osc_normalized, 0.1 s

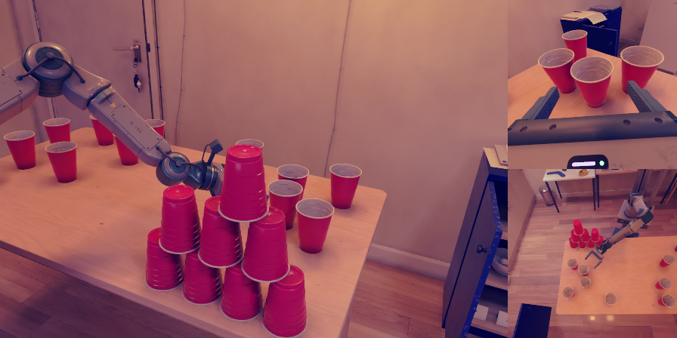R 772 -188 129, 85 -39 -34, -42 -91 0, 110. Base. Camera 133 -866 620, 62 66 -43, 74 -67 3

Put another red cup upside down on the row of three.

[0.029, -0.013, -0.028, 0.000, 0.000, 0.000, -0.99, 0.000, 0.000, 0.000]
